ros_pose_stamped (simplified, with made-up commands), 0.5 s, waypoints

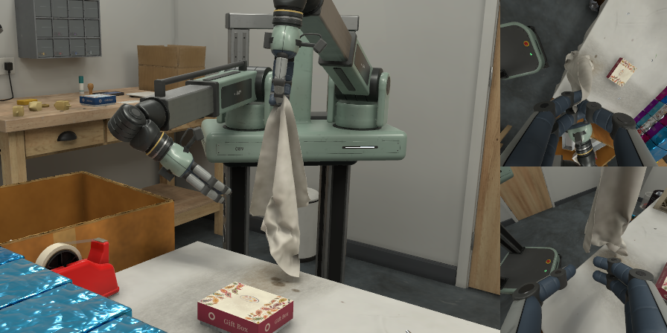R 574 -298 911, -2 79 -62, 100 6 4, 24, tips 0 -20 144, 12 22 145, -12 21 145. L 616 -186 1112, 10 -10 -99, 96 -26 13, 0, tips 0 -1 141, 12 -4 147, -12 3 142. Camera 1799 -411 1259, -96 14 -23, 14 99 2
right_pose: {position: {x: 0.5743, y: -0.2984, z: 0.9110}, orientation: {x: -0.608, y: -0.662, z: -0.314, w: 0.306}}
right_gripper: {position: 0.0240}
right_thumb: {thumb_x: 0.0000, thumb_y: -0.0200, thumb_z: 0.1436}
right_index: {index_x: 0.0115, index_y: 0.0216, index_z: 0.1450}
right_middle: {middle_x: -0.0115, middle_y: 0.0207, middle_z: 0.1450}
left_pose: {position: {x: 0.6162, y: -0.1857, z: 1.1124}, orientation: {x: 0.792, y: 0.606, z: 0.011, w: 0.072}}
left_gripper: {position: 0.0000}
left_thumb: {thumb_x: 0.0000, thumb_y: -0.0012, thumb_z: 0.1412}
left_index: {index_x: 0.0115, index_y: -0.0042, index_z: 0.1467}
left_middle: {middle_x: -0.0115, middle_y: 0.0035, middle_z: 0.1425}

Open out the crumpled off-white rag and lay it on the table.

right_pose: {position: {x: 0.5857, y: -0.2427, z: 0.8824}, orientation: {x: -0.536, y: -0.721, z: -0.295, w: 0.325}}
right_gripper: {position: 0.0264}
right_thumb: {thumb_x: 0.0000, thumb_y: -0.0235, thumb_z: 0.1454}
right_index: {index_x: 0.0115, index_y: 0.0219, index_z: 0.1466}
right_middle: {middle_x: -0.0115, middle_y: 0.0220, middle_z: 0.1466}
left_pose: {position: {x: 0.6162, y: -0.1856, z: 1.1124}, orientation: {x: 0.793, y: 0.605, z: 0.011, w: 0.072}}
left_thumb: {thumb_x: 0.0000, thumb_y: -0.0234, thumb_z: 0.1249}
left_index: {index_x: 0.0115, index_y: 0.0205, index_z: 0.1316}
left_middle: {middle_x: -0.0115, middle_y: 0.0192, middle_z: 0.1326}
